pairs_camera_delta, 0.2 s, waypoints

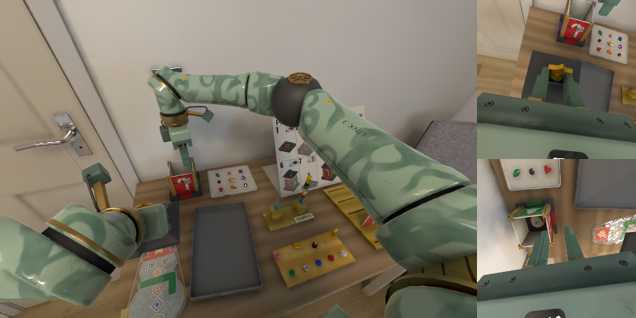R -160 -1 544, 1 79 61, 38 56 -73, 26. L -187 118 371, -18 15 97, 96 -16 21, 24. Base. Head -32 38. Camera 520, 0 -79 -62

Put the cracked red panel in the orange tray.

R: position x=-26 y=+9 z=+27 rotation rx=+1.0 ry=+4.3 rz=+3.4 | L: position x=+0 y=+0 z=+0 rotation rx=+0.1 ry=+0.1 rz=+0.0 grip=-24 | base forward=+0 left=+0 turn_left=+0.0 | head pan=-0.6 tilt=+0.3
